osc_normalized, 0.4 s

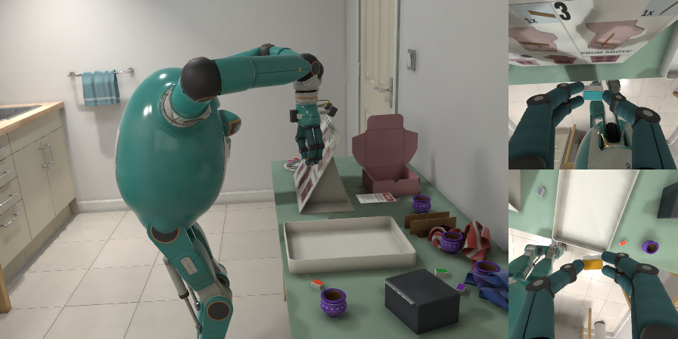R 338 -401 301, 0 0 -100, 21 -98 0, 25, tips 0 -22 145, 12 20 146, -12 20 146. L 423 17 252, -15 6 -99, -26 -97 -2, 26, tips 0 22 145, 12 -21 146, -12 -21 146. Base. Camera 58 -1581 660, 11 95 -30, 99 -13 -7

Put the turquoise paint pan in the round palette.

[0.000, 0.000, 0.000, 0.000, 0.000, 0.000, 0.84, 0.000, 0.000, 0.000, 0.000, 0.000, 0.000, 0.000, 0.000, 0.000, 0.000, 0.000, 0.000, 0.000, 0.000, 0.000, 0.83, 0.000, 0.000, 0.000, 0.000, 0.000, 0.000, 0.000, 0.000, 0.000, 0.077, 0.429, 0.034]
